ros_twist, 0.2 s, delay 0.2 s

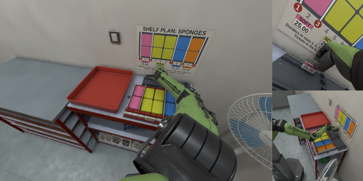R 456 -751 67, 18 -40 -90, 41 -80 44, 12, tips 15 33 124, 24 61 125, 6 61 125, -10 40 66. Base. Head -49 46. Camera 103 -61 641, 46 -52 -72, -75 -66 0

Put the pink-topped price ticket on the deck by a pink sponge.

twist: {linear: {x: -0.002, y: 0.004, z: -0.046}, angular: {x: 0.07, y: -0.03, z: 0.00}}
gripper: {position: 0.013}
thumb: {thumb_x: 0.000, thumb_y: 0.000, thumb_z: 0.000}
index: {index_x: 0.000, index_y: 0.000, index_z: 0.000}
middle: {middle_x: 0.000, middle_y: 0.000, middle_z: 0.000}
ring: {ring_x: 0.000, ring_y: 0.000, ring_z: 0.000}
cmd_vel: {linear: {x: 0.000, y: 0.000}, angular: {z: 0.00}}
head: {pan: 0.00, tilt: 0.00}
